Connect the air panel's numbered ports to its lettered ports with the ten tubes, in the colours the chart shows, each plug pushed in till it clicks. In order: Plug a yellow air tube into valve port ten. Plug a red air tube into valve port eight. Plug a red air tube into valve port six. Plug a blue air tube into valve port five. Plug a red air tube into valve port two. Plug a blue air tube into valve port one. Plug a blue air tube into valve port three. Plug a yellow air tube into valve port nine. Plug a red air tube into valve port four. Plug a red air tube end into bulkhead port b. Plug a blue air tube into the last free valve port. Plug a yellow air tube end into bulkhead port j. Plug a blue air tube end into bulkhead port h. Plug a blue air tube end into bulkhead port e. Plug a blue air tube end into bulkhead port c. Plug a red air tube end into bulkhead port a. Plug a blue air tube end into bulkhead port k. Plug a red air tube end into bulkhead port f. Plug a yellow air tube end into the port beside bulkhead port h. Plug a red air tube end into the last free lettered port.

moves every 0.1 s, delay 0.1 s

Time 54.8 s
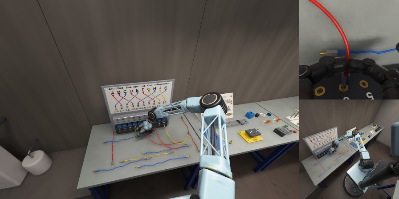C536 R494736434474596502406475476000t500488658i530594676m500506659r470594676e592604378 E491536

R499502506
R502500504
R504500503501500500500
R504499502
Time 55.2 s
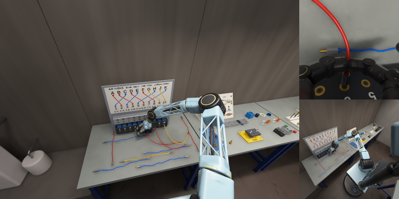C536 R495737436474597502406475475000t500488658i530594676m500506659r470594676e591606379 E491536

hold
hold
hold
R499499504
R497499507e499506502
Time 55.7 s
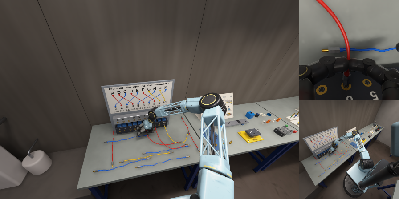C536 R495737436474596503406475475000t500488658i530594676m500506659r470594676e592605379 E491536

R496499510
R497500511
R498499511
R498499512
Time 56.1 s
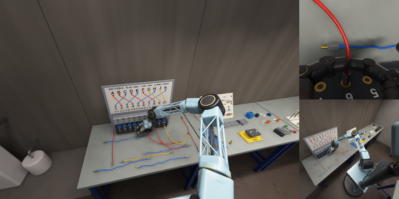C536 R494737439474597502406475475000t500489657i530594676m500506659r470594676e591608380 E491536

R498499511
R498499511
hold
hold
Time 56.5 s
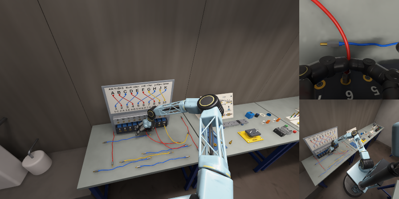C536 R494737441474597503406475475000t500489657i530594676m500506659r470594676e590609381 E491536

hold
R500499505t500514490i500503499m500478484r500503499
R501499500t500505495i500513493m500491492r500515492
R501499499t500494499i500522487m500507499r500524486
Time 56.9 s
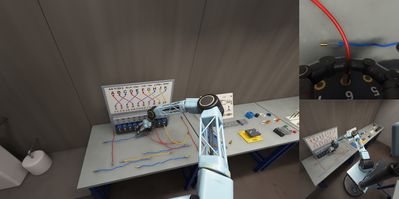C536 R494737440474596503406475475000t500489657i530596676m500507659r470596676e590608380 E491536

R501499499t500490501i500520488m500513501r500522486
R500499499t500489501i500515489m500513501r500515489
R500500498i500510492r500509492
R500500498t500497500i500508494m500503500
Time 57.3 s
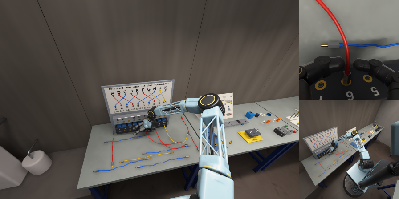C536 R494737439474596503406475475016t500479658i530618662m500519660r470620661e591607379 E491536

Ri500504497
Ri500502498m500499500
hold
R500499499
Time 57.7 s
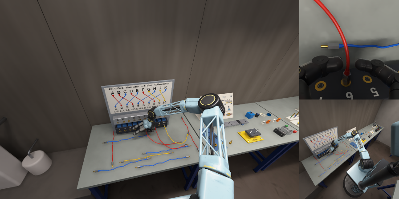C536 R494737438474596503406475475019t500478657i530623658m500520660r470625657e591607379 E491536

R499493496
R496485491500498500500e502491497
R484479479500494499500e497485497
R471477468500490498500e485481500
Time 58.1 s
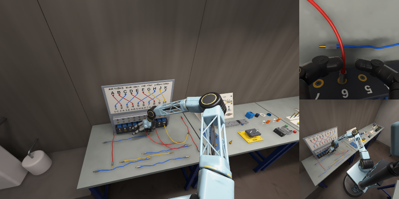C536 R493732435474597502407476473019t500478658i530624657m500520660r470625657e591604378 E491536

R457485459500485497500e474484504
R450494456500482496500e464493509
R444500461500479496500e455503513
R439501469500475496500e448508514
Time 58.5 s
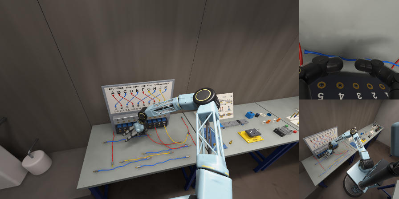C536 R475727418479598498414480452019t500478658i530624657m500520660r470625657e582598380 E491536

R434501479501471495500e439517515
R431499489503468494500e434521513
R430497497504466495500e430522509
R431497503504464495500e428522504
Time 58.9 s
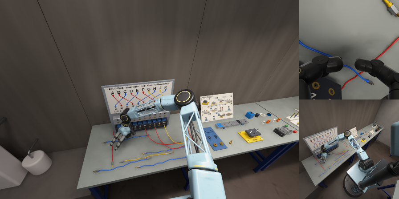C536 R446727411488599492443487419019t500478658i530624657m500520660r470625657e557604386 E491536

R431496508505464495500e426523499
R432495511506464496500e428519493
R439495512507467498500e436518491
R448495512507471499500
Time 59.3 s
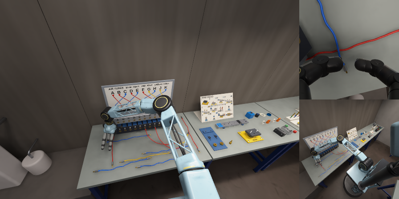C536 R418725414498600495493495400019t500478658i530624657m500520660r470625657e526614386 E491536

R464496511505479499500
R478498508504488500500
R490499505503495501500
R498499502
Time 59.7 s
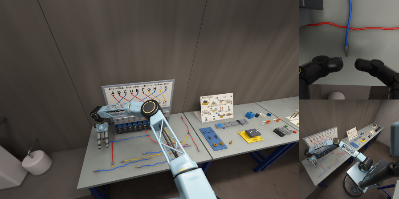C536 R404724418500600500520500402019t500478658i530624657m500520660r470625657e508619382 E491536

hold
hold
hold
R501499500500500500500
R501503500
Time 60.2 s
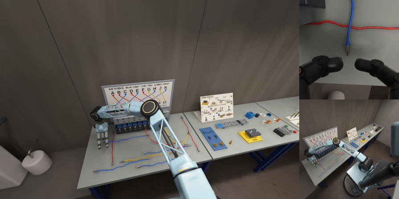C536 R403724418500600501520501402019t500478658i530624657m500520660r470625657e507619381 E491536

R502509501
R505520503500501500500
R507532504500502500500e502519502
R508541504e502525502
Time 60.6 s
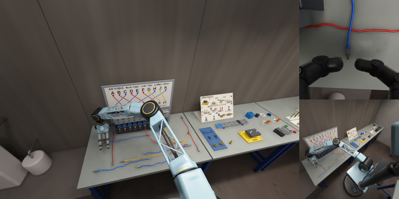C536 R405730419500600501520501402019t500478658i530624657m500520660r470625657e507621382 E491536

R508543504500501500500e499527502
R506537503500501500500e498523502
R504530501e497518500
R502523500
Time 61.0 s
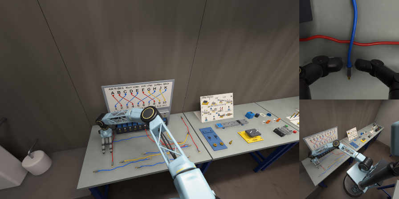C536 R408747421500600500518500402019t500478658i530624657m500520660r470625657e507632382 E491536

R500515500
R500507500
hold
Ri500499502
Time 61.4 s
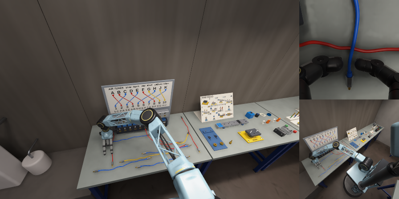C536 R408752421501600500518499402019t500478658i530626655m500520660r470625657e506636382 E491536

hold
hold
Ri500498502
Rt500501500m500499500
Rt500504500m500496500
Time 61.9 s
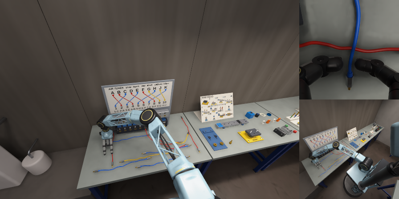C536 R408752421501600499518499402019t500478658i530626656m500520660r470625657e506636382 E491536

Rt500505500i500499501m500495500
hold
Rt500504500m500495500
Rt500503500m500495500
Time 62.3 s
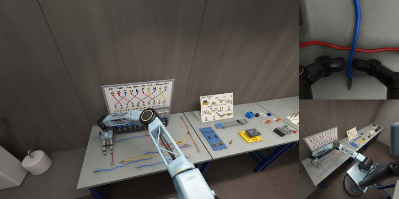C536 R408752421501600499518499402010t500482658i530626656m500515660r470625657e506636382 E491536

Rt500503500m500495500
Rt500504500m500495500
Rt500504500m500495500
Rt500505500m500495500
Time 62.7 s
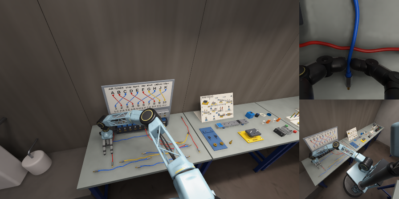C536 R408752421501600499518499402003t500485658i530626656m500511660r470625657e506636382 E491536

Rt500500499m500499499
Rt500506496i500497502m500490494r500497502
Rt500512492i500494505m500480487r500493506
Rt500518488i500492507m500472480r500493506
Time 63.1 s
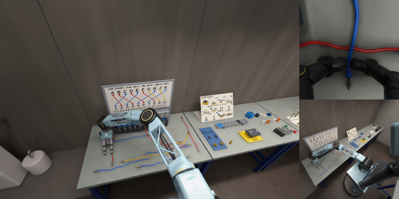C536 R408752421501600499518499402001t500486658i530626656m500510660r470623658e506636382 E491536

Rt500517489i500493506r500492506
Ri500493506m500476483r500492506
Ri500493506r500492506
Ri500493506r500492505
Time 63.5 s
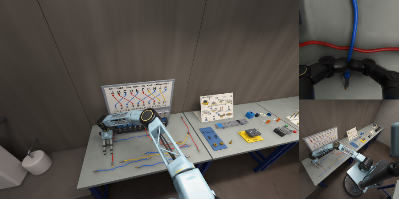C536 R408752420501600499518499402000t500488657i530625657m500506658r470616663e506636382 E491536

Rt500516490r500492505
Ri500493506m500476483r500492505
Ri500493506r500492505
R500502502
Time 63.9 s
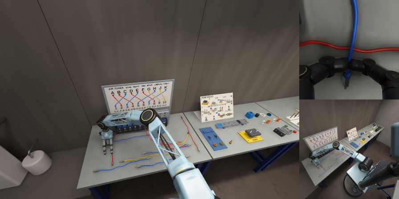C536 R408752420500600498518498402000t500488657i530624658m500506658r470614665e506636382 E491536

R500500502i500493506r500492505
R500496501i500493506r500492505
R500492501i500492506r500492505
R500487501i500492506r500492505
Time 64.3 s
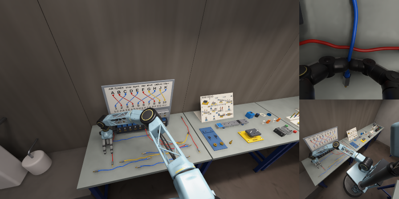C536 R408750420500600499518499402000t500488657i530620661m500506658r470609668e506635382 E491536

R500483501i500492506r500493504e505488503
R500482500i500492505r500493504e505489503
R500485500i500492505r500493504e505493501
R500489500i500492505r500494503e501495501
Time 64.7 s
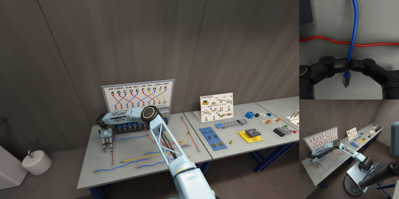C536 R408744421500600501518501402000t500488657i530609669m500506658r470600673e508631382 E491536

R500495500i500492505r500495503e502498500
Ri500492504e499499500
hold
R500499500
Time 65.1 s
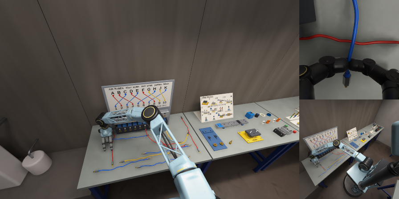C536 R408743421500600500518500402000t500488657i530600674m500506658r470595676e508631383 E491536

Ri500496502
hold
hold
R500492497500501500500
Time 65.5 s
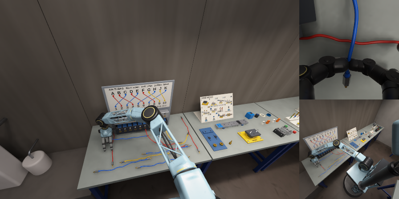C536 R408744421500600500518500402000t500488657i530595676m500506658r470594677e508631383 E491536

R500482493500502500500
R501468483499504500500
R501458473498506500500e513467501
R500450465498508501500e515464501
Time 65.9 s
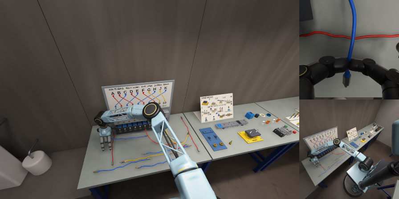C536 R408734416500600500513500401000t500488657i530595677m500506658r470594677e510625383 E491536

R500447459498510501500e514461499
R500446456497511500500e512460496
R500447455497511500500
R503448456496512501500
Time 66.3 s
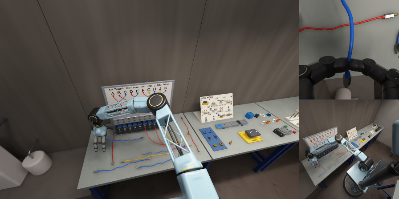C536 R408712398499600498499498400000t500488657i530595677m500506658r470594677e517607382 E491536

R507447457496513501500e516460492
R513446459496515501500e522460491
R520447463496517501500e528458489
R530448469495521502500e539457488
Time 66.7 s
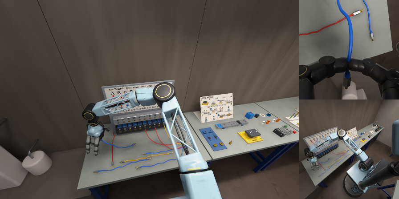C536 R412689381495600496478495403000t500488657i530595677m500506659r470594677e524589379 E491536

R538450475495524503500e548456485
R546458484495524503500e554459483
R549465492495524503500e557464481
R551474500495524503500e558470480
